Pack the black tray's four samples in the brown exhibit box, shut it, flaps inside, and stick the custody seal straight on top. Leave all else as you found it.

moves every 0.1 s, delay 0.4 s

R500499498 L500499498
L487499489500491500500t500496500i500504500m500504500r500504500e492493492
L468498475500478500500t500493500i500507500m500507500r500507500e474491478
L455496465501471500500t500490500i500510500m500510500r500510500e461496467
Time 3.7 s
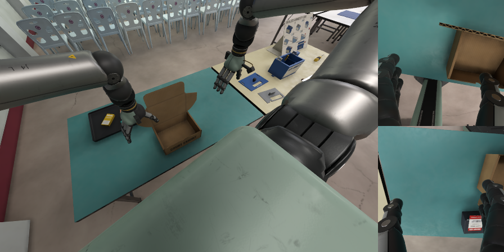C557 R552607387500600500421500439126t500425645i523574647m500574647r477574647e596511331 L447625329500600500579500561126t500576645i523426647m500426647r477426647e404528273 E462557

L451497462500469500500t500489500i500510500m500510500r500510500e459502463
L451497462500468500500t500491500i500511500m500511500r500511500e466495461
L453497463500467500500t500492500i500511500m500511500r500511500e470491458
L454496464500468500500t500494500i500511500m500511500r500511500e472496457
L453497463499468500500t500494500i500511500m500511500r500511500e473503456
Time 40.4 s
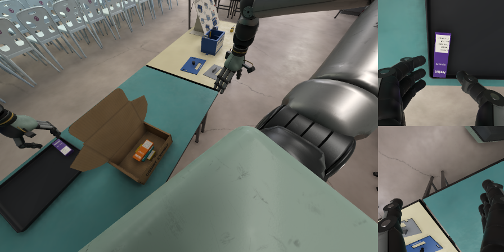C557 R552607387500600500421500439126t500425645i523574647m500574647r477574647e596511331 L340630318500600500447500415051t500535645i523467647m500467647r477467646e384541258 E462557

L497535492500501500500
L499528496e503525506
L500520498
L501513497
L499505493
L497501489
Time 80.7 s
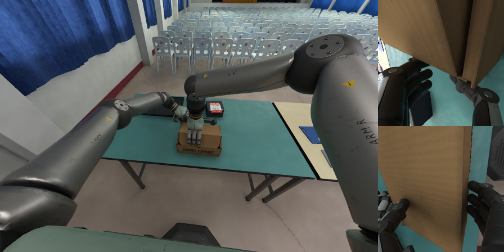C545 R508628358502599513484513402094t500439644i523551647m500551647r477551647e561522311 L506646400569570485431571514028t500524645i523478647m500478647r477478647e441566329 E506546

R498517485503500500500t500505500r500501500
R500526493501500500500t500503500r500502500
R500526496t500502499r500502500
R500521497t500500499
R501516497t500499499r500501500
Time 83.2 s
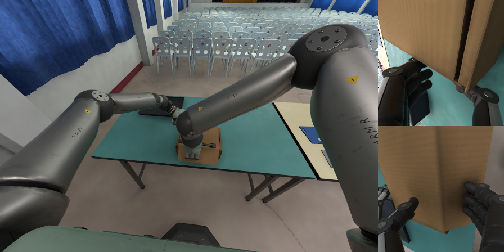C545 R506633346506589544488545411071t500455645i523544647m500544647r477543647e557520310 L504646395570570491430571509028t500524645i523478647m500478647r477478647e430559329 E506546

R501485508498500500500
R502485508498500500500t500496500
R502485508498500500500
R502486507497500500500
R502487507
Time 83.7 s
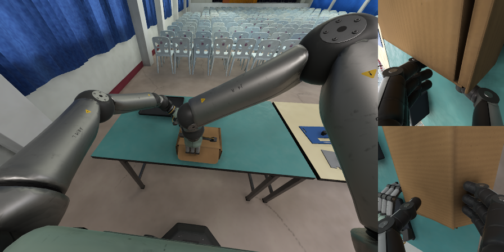C545 R507627351506589544488545411070t500456645i523545647m500544646r477544647e559517309 L504646395570570491430571509028t500524645i523478647m500478647r477478647e430559329 E506546

R501490506498500501500
R501493505498500501500e501498499
R501496503
hold
hold
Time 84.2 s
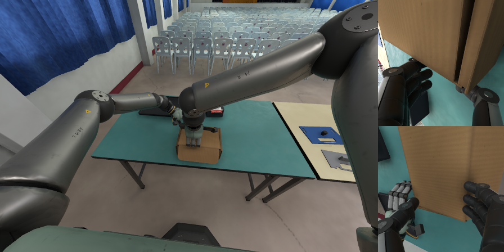C545 R507620355505591541488541410073t500454645i523545647m500545646r477545646e562514307 L504646395570570490430571509028t500524645i523478647m500478647r477478647e430559329 E506546

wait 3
L500499499
hold
L501499499
L501499499
hold
R500502495
R499507484502501499500
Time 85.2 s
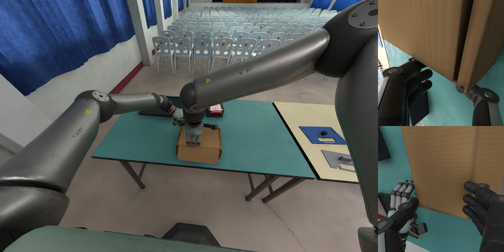C545 R507619356505592539488539409073t500454645i523545647m500545646r477545646e562513307 L504646395570570490430571509028t500524645i523478647m500478647r477478647e430559329 E506546

R499511475504501499500
R499514475504500500500
R499517479504500500500
R499520485504500500500
R500519491503500500500
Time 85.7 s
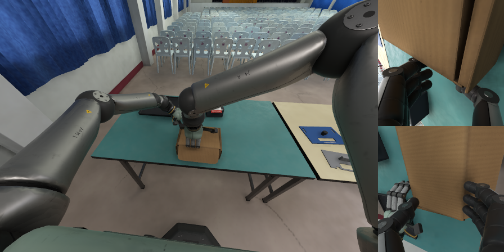C545 R507621352506591541487541410073t500454645i523545647m500545646r477545646e561513307 L504646395570570490430571509028t500524645i523478647m500478647r477478647e430559329 E506546

R501515499e493510504
R502510505
R502507506
R502504506
R502500506500500500500
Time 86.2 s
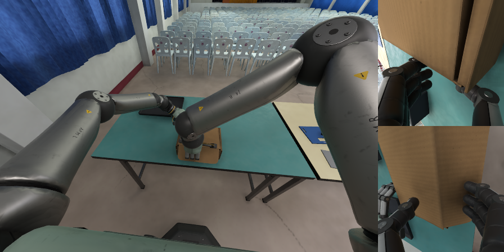C545 R506631345506588547487547413073t500454645i523545647m500545646r477545646e557518309 L504646396570570490430571509028t500524645i523478647m500478647r477478647e430559329 E506546

R501496505499500500500
R501493504i500499500
R501491504499500500500
R501490504499500500500
R501489504499500500500
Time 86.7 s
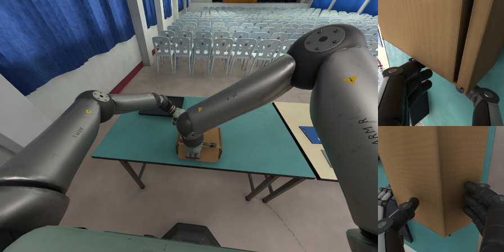C545 R507634348506589546487546412073t500454645i523546647m500545646r477545646e556520310 L504646396570570491430571509028t500524645i523478647m500478647r477478647e430559329 E506546

R501487504499500500500
R501486504
R502485504498500501500
R502484504
R502485505498500500500
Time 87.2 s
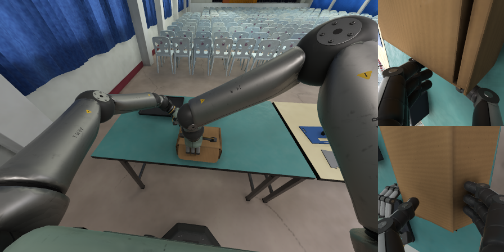C545 R507629351506590544487544411073t500454645i523545647m500545646r477545646e558518309 L504646396570570490430571509028t500524645i523478647m500478647r477478647e430559329 E506546

R501486506498500500500
R501487506498500500500
R501490505498500500500
R501495502
hold
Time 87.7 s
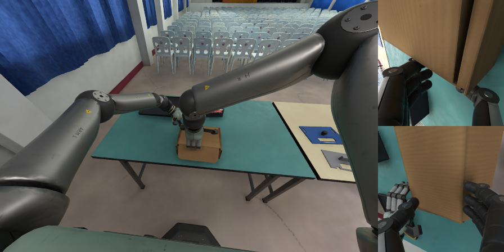C545 R508621354506591541487541410073t500454645i523545647m500545646r477545646e562514307 L504646396570570491430571509028t500524645i523478647m500478647r477478647e430559329 E506546

hold
R500504480507498503500t500497500i500503500m500503500r500502500e504497498
R499510462515496506500t500494500i500506500m500506500r500506500e505496498
R499516459518495507500t500492500i500508500m500508500r500508500e497504502
R498523464518495507500r500506500e485516509
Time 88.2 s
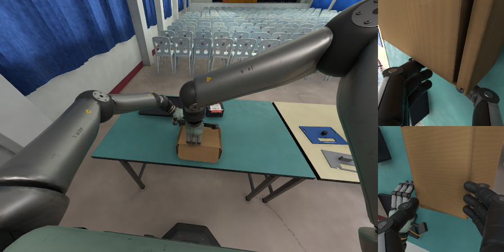C545 R508618356506592539487539409073t500454645i523545647m500545646r477545646e563513306 L504646395570570490430571509028t500524645i523478647m500478647r477478647e430559329 E506546

R499530472517495506500e473524513
R499533479516494505500e463534514
R500532487516496502500e455550514
R500528494516499499500e447556509
R498516501511499499500e466537503
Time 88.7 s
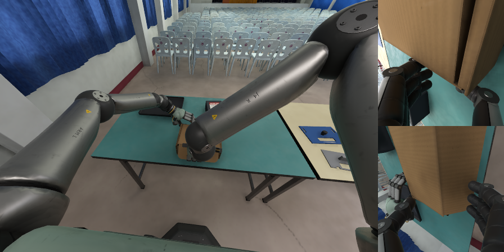C545 R506627340493578563488562422088t500447645i523552647m500552646r477552647e560514308 L504646396570570491430571509028t500524645i523478647m500478647r477478647e430559330 E506546

R499504506
R503499509
R503499507
R501499504
R500499500
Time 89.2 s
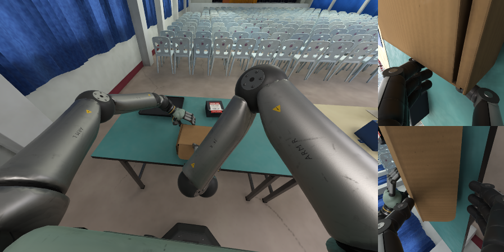C545 R506640337488560579491579439090t500446645i523553647m500553646r477553647e539536313 L504646396570570491430571509028t500524645i523478647m500478647r477478647e430559329 E506546

hold
hold
R502499502499500500500e516500503
R502497506497501500500e528497504
R502492505495501500500e536493503
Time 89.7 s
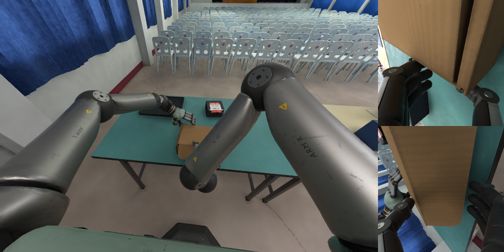C545 R506640340489560579491579439090t500446645i523553647m500553646r477553647e542535313 L504646396570570490430571509028t500524645i523478647m500478647r477478647e430559329 E506546

R501487503493502500500e531487500
R500484503494503499500
R499483504495503497500
R499483505495504496500
R501484508496505496500
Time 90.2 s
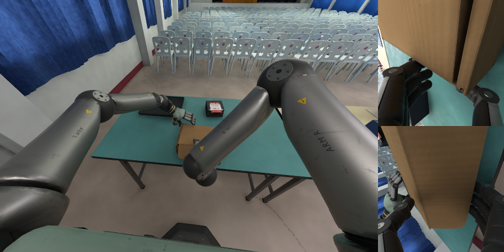C545 R507638342490564576491575435090t500445645i523553647m500553646r477553647e550534314 L504646396570570490430571509028t500524645i523478647m500478647r477478647e430559329 E506546

R502485510495504497500
R501486511494504497500
R502487514492504497500
R502490514490503497500
R502492515489503498500
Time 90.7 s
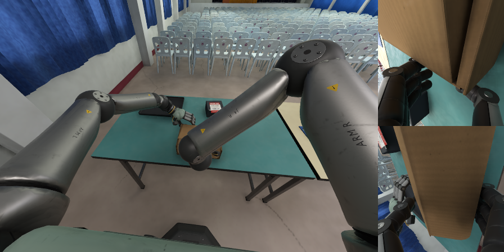C545 R507630346499572570490569428090t500445645i523553647m500553646r477553647e555526312 L504646396570570490430571509028t500524645i523478647m500478647r477478647e430559329 E506546

R502495517488503498500
R502499516488501500500
R502502515490500501500 Li500499500
R503504513490500502500i500499500
R502506511490500502500
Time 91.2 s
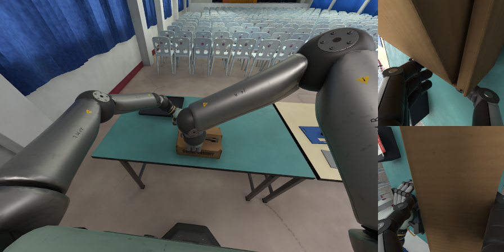C545 R508625353507583555488555418090t500445645i523553647m500553646r477553647e561522311 L504646396570570491430571509028t500524645i523478647m500478647r477478647e430559329 E506546

R502505507
R501503501498500500500t500505501i500498500m500499501
Rt500506501
Rt500507501
R501501499t500506502i500501501m500500501r500502501
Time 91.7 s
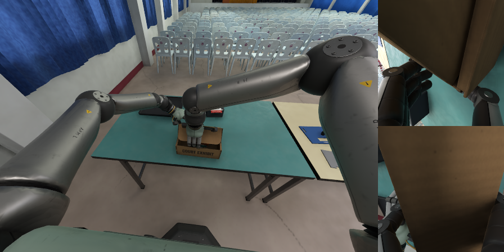C545 R509626361505592539487539409095t500441644i523554646m500554646r477553646e566524312 L504646396570570491430571509028t500524645i523479647m500478647r477478647e430559329 E506546

R500498499500501500500t500502502i500505501m500504501r500506501
R499494499502501500500t500498502i500510501m500509500r500510500 Li500499499
R499495497t500493501i500513500m500513499r500513499
R500496496t500489500i500514499m500514499r500514499
R500497495499501500500t500487499i500513499m500515498 Li500498500
R500497494498501500500t500492500i500514497m500508499r500506500
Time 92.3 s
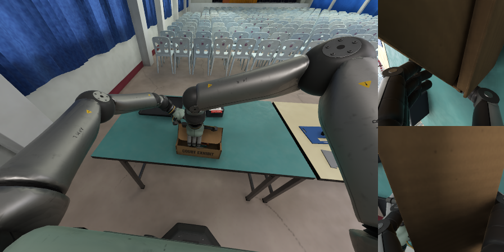C545 R509626361506592540486540409098t500441645i523557647m500557647r477558647e566524311 L504646396570570490430571509028t500524645i523478647m500478647r477478647e430559329 E506546

R500497494497500500500t500495500 Li500498501
R500496494496500500500t500496499m500498501e500497499
R500495493494500501500i500500501e500498499
R500494493493500501500i500497501m500498501e502498499
R500493494492500501500t500498500i500495502
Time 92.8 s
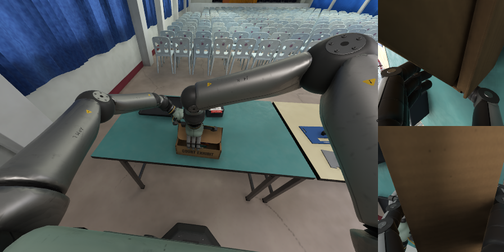C545 R508624359506592538485539409126t500428645i523580645m500577645r477574646e566523311 L504646395570570490430571509028t500524645i523478646m500478647r477478647e430559329 E506546

R500492494492500501500i500494502
R500491494490500502500i500496501 Li500500501
R500491495489500502500i500497501
R500491496488500501500
R500490497487500501500i500499500 Li500501500
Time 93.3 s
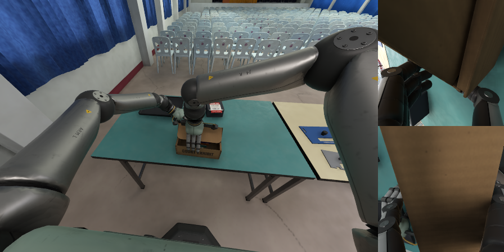C545 R508621356505596528485529405126t500425645i523579645m500574646r477574646e566521310 L504646396570570490430571509028t500524645i523477647m500478647r477478647e430559329 E506546

R501490499485500502500i500499500
R502491501484500502500e483499500
R501491503485500502500e477497499 Li500501499
R501491504488500502500e476500500
R501495501492500501500
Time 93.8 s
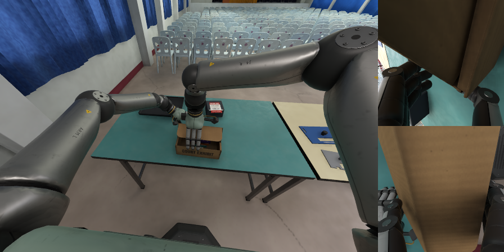C545 R508616353501600504484504401126t500424645i523575646m500574647r477574646e565522311 L504646395570570490430571509028t500524645i523477647m500478647r477478647e430559329 E506546

R501498499
hold
hold
hold
R501501502498501501500
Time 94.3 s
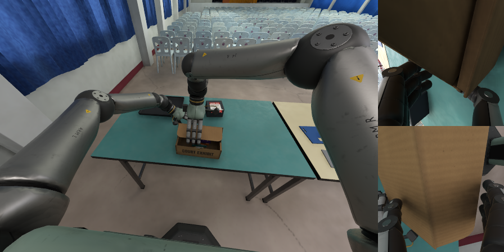C545 R508612354497598482485482403126t500424645i523574646m500574647r477574646e557520310 L504646395570570490430571509028t500524645i523478647m500478647r477478647e430559329 E506546

R502503506497501501500
R502505504500500500500
R501507500505500499500
R501508499508500499500
R501510500509500499500
